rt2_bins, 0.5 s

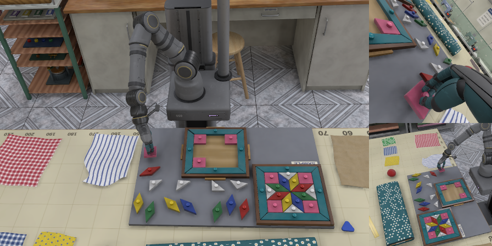R 429 -140 62, 0 0 -100, 96 28 0, 8, tips 13 28 105, 20 48 106, 5 50 105. Base. Camera 1477 152 1270, -70 -9 -71, -6 100 -7

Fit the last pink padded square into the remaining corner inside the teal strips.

0 138 219 138 128 128 122 255 128 128 128 128 128 128 128 128 128 128 128 128
